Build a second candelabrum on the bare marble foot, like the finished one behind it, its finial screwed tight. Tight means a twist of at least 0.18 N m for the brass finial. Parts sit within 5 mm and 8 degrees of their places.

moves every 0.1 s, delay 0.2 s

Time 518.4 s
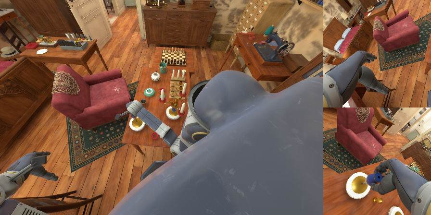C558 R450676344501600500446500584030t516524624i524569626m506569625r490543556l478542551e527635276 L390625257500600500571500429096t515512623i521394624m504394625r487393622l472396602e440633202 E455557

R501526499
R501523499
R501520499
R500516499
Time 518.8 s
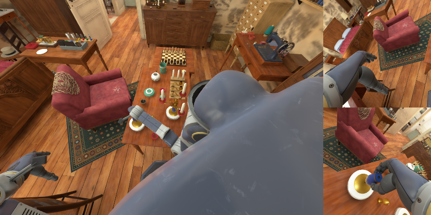C558 R450688344501600500446500584030t516524624i524569626m506569625r490543556l478542551e528635275 L390625257500600500571500429096t515512623i521394624m504394625r487393622l472396602e440633202 E455557

R500513499
R501510499
R501507499
hold
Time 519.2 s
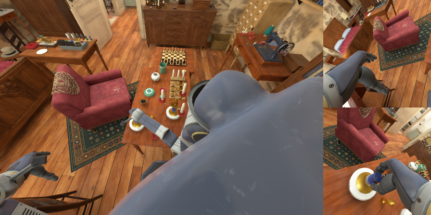C558 R450694344500600500446500584030t516524624i524569626m506569625r490543556l478542551e527635275 L390625257500600500571500429096t515512623i521394624m504394625r487393622l472396602e440633202 E455557

R500500499
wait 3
Rt501510498i499494499m500496499
Rt500501500i500500501m500499500
R501499499t500499500i500502500m500502500
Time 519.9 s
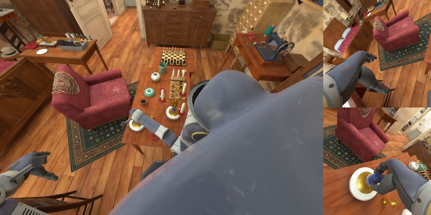C558 R450695344500600500446500584034t515522624i524571626m506571625r490543556l478542551e527635276 L390625257500600500571500429096t515512623i521394624m504394625r487393622l472396602e440633202 E455557

Rt500498500i500503500m500503500
Rt500497500i500503500m500504500
Rt500493500i500507500m500507500r500499502l500499501
Rt500494500i500505499m500505500r500497503l500500503
Rr500498506l500499504
R501498500t500499500r500499504l501497504
R501492500l501498505
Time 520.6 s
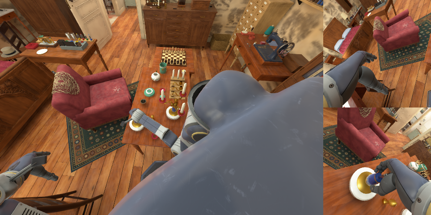C558 R450695344500600500446500584046t515516624i524577625m506578625r490541558l478541553e527635276 L390625257500600500571500429096t515512623i521394624m504394625r487393622l472396602e440633202 E455557

R501484500r500500502
R501476499r500500502
R501470499t500496500i500504500m501504500r500500502l500500502
R501466499t500491500i500510500m501510500r500500502l500500501
